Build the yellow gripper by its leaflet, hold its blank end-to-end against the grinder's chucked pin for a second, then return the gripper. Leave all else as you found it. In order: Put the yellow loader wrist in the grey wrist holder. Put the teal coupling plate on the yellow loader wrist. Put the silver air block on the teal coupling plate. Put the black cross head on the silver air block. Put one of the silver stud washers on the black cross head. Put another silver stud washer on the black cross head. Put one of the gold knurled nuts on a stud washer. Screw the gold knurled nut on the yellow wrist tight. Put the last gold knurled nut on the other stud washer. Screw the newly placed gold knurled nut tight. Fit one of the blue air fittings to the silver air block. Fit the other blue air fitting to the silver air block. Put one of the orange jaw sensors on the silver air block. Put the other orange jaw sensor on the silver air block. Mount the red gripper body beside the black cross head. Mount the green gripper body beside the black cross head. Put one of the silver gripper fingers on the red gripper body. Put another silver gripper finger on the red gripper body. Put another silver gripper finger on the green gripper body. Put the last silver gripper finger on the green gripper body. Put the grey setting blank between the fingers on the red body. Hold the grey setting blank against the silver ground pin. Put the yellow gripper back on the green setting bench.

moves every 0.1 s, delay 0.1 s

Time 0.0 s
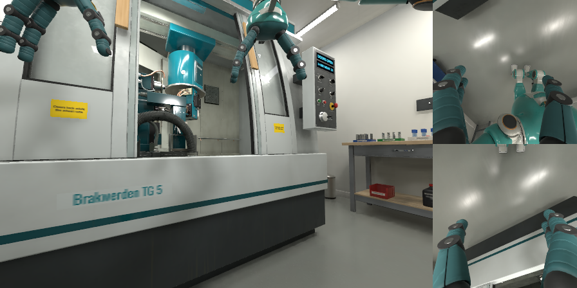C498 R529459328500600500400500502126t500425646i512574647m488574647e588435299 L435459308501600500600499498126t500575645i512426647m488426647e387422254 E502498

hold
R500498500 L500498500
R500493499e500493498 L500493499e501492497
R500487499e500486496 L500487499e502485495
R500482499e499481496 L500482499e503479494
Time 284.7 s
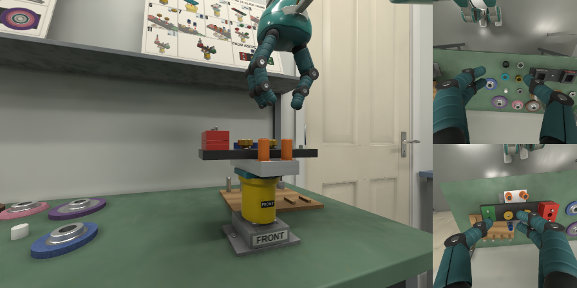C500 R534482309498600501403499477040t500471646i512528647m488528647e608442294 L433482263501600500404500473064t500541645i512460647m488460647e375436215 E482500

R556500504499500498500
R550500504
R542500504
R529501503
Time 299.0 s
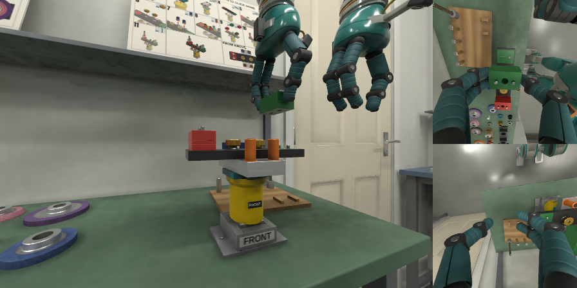C500 R563482312500600500403500477040t500471646i512528647m488528647e624448277 L526480315500600500529500404046t500532645i512469646m488469647e467433270 E482500

hold
hold
hold
L501505500
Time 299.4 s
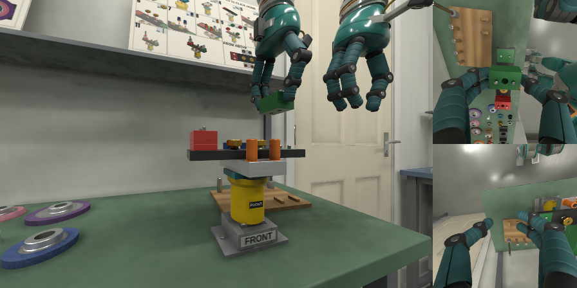C500 R563482312500600500403500477040t500471646i512528647m488528647e625448277 L526480315500600500529500404046t500532645i512469646m488469647e468433271 E482500

L500512500
L500521500
L501526501500501500500
L501523500
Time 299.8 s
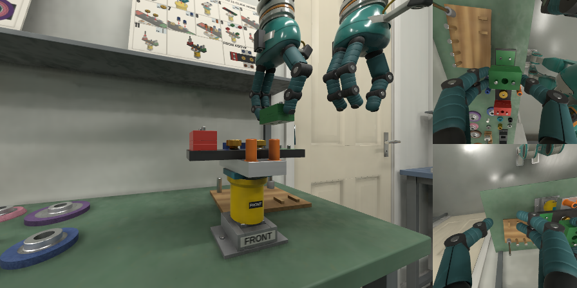C500 R563482312500600500403500477040t500471646i512528647m488528647e625448277 L527487315500600500528500404046t500532645i512469646m488469647e466434272 E482500

L501516500
L501507500
hold
L500500500
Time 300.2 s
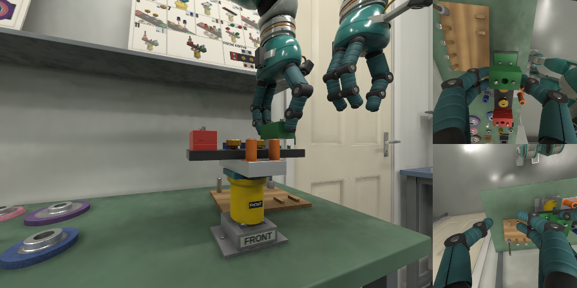C500 R563482312500600500403500477040t500471646i512528647m488528647e625448277 L527493315500600500528500404046t500532645i512469646m488469647e465438274 E482500

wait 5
L501500500
L502500501
L503501501
L504501501
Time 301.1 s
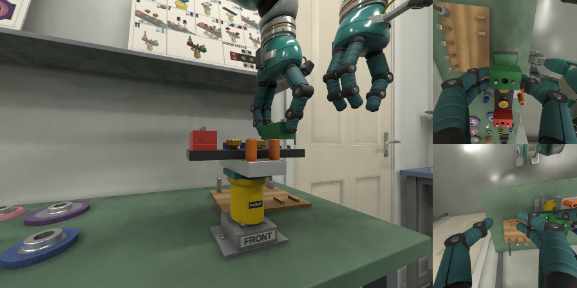C500 R563482312500600500403500477040t500471646i512528647m488528647e625448277 L528493316500600500528500404046t500532645i512469646m488469647e465438274 E482500

L504501501
L505501501
L505502501
L505502501
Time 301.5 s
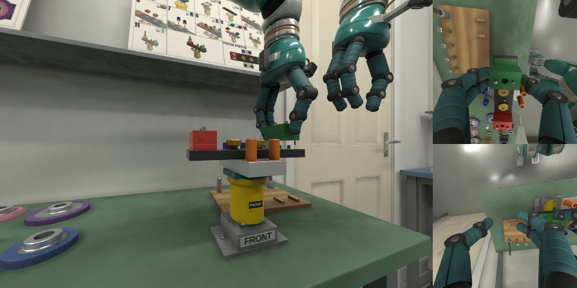C500 R563482312500600500403500477040t500471646i512528647m488528647e625448277 L530494316500600500528500404046t500532645i512469646m488469647e468439274 E482500

L504502502501499501500
L504503501
L502505500500500500500
L500506500
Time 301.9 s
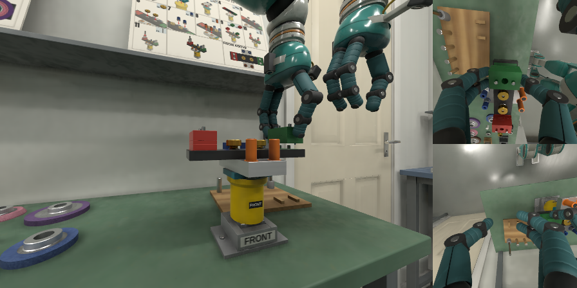C500 R563482312500600500403500477040t500471646i512528647m488528647e624448277 L531495316499600500528501404046t500532645i512469646m488469647e470440274 E482500

L500505501
L500505500
L500505500
L500505500e499499499
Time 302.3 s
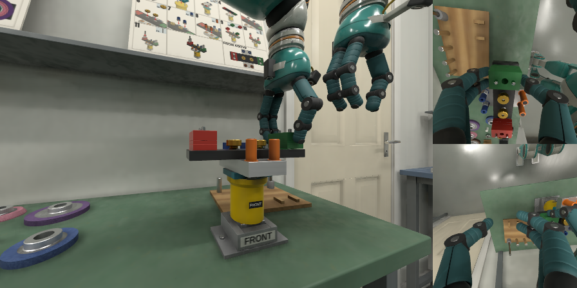C500 R563482312500600500403500477040t500471646i512528647m488528647e624448277 L531497317499600501528501404046t500532645i512469646m488469646e470441274 E482500

L500507500
L500507500
L500500500
L499499500
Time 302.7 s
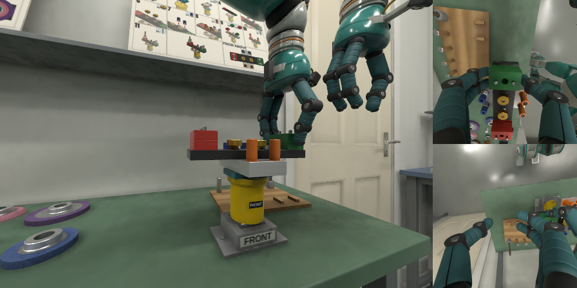C500 R563482312500600500403500477040t500471646i512528647m488528647e624448277 L532498317500600501528501404046t500532645i512469646m488469646e470441274 E482500

hold
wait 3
L500498500
L500496500
L500496500
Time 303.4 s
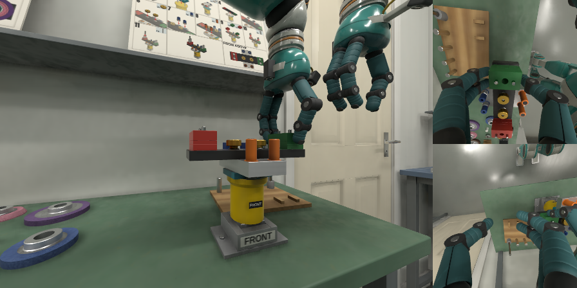C500 R563482312500600500403500477040t500471646i512528647m488528647e625448277 L531497317499600500528500404046t500532645i512469646m488469646e470441274 E482500

hold
hold
hold
Rt500506500i500494500m500494500 Lt500490498i500508499m500508499
L500499500t500499500i500501500m500501500
